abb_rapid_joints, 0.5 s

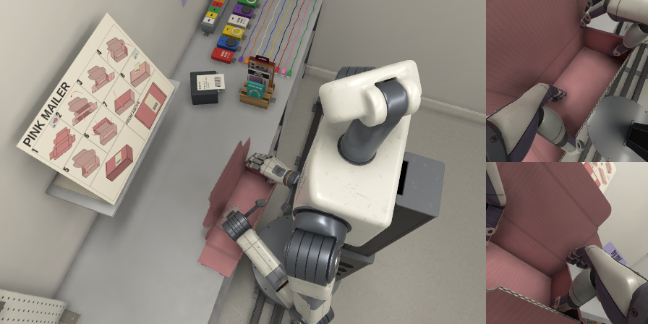R joints -22 28 -59 107 -79 -75 98, 278 -135 831, 51 -20 -84, 83 -15 54, 84, tips 15 -3 124, 21 96 125, 4 96 125, -12 97 121, -28 97 106. L joints -16 14 -29 113 17 -74 2, 262 58 799, -40 -2 -92, -78 54 33, 96, tips 16 10 122, 21 -106 124, 4 -106 125, -12 -107 122, -28 -104 102. Torso joints 842. Base. Camera 164 412 2122, 13 -40 -91, -94 -33 1
T_ROB_R: MoveAbsJ [-22.0,27.5,-59.3,107.1,-79.1,-75.4,97.8], vmax, fine, tool0;
T_ROB_R: g_MoveTo 84.1;
T_ROB_R: Set_thumb [15.2,-2.8,124.0];
T_ROB_R: Set_index [20.9,96.3,125.4];
T_ROB_R: Set_middle [4.1,96.3,125.3];
T_ROB_R: Set_ring [-12.5,97.0,121.5];
T_ROB_R: Set_little [-27.6,96.8,106.2];
T_ROB_L: MoveAbsJ [-16.4,13.9,-28.6,112.8,16.6,-74.2,1.9], vmax, fine, tool0;
T_ROB_L: g_MoveTo 96.0;
T_ROB_L: Set_thumb [16.1,9.7,122.0];
T_ROB_L: Set_index [21.0,-105.9,124.1];
T_ROB_L: Set_middle [3.6,-105.8,125.0];
T_ROB_L: Set_ring [-12.4,-106.5,121.6];
T_ROB_L: Set_little [-28.4,-104.3,102.3];
Set_torso [842.2];
Set_base [0.0,0.0,0.0];

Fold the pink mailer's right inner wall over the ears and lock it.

T_ROB_R: MoveAbsJ [-21.4,33.8,-53.9,125.9,-46.4,-71.5,78.6], vmax, fine, tool0;
T_ROB_R: g_MoveTo 88.9;
T_ROB_R: Set_thumb [15.3,-5.4,123.9];
T_ROB_R: Set_index [20.9,99.2,125.4];
T_ROB_R: Set_middle [4.1,98.9,125.2];
T_ROB_R: Set_ring [-12.5,99.9,121.5];
T_ROB_R: Set_little [-27.5,99.2,105.0];
T_ROB_L: MoveAbsJ [-15.5,13.7,-28.5,111.1,17.9,-75.6,1.6], vmax, fine, tool0;
T_ROB_L: Set_thumb [12.2,7.8,122.1];
T_ROB_L: Set_index [20.9,-105.5,124.3];
T_ROB_L: Set_middle [3.6,-107.8,125.0];
T_ROB_L: Set_ring [-13.0,-102.5,122.8];
T_ROB_L: Set_little [-28.3,-104.5,102.4];
Set_torso [840.8];
